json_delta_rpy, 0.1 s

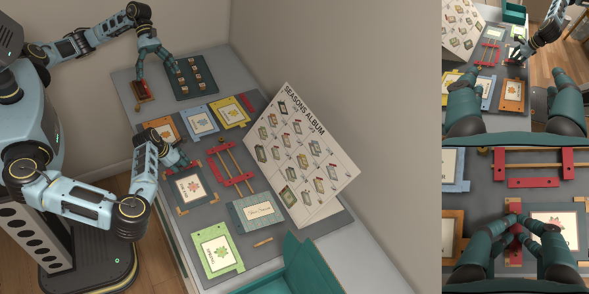R 493 -84 60, 51 8 -86, 13 -99 -1, 0, tips 19 -4 131, 19 9 131, -19 11 132, -19 -11 132. L 470 159 290, 8 -82 -57, -97 -19 14, 112, tips 19 66 131, 19 -66 131, -19 -66 131, -19 66 131. Base. Camera 363 -828 1132, 21 57 -79, 95 -30 4

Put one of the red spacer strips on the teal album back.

{"right": {"position": {"x": -0.4, "y": -0.2, "z": -4.5}}}
